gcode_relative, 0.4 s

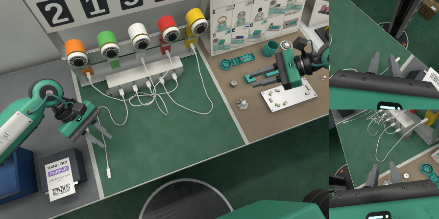R 470 -329 180, 26 72 -65, 94 -35 -1, 27. L 452 192 141, -58 -40 -70, -57 82 0, 23. Base. Camera 253 84 766, 34 -15 -93, -34 -94 3

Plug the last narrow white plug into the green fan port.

T2 G91 G1 X-21.0 Y21.1 Z-13.8 A-1.2 B1.5 C-16.7 S22.8
